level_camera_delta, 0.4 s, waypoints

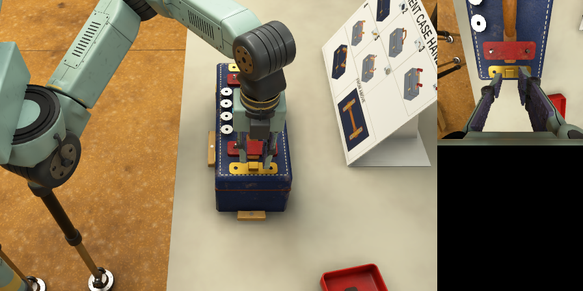R 60 660 503, 0 100 1, 100 0 -2, 29. Base. Camera 1639, -1 78 62, 100 1 0

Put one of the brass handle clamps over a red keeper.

R500525500500499500500 B500500500
